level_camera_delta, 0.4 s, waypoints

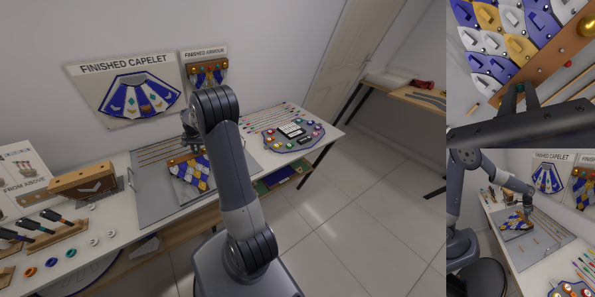R -144 591 548, 0 100 -1, -100 0 2, 17. Base. Camera 675, 0 72 70, 100 0 0

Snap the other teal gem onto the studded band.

R500495500500500500512 B500500500
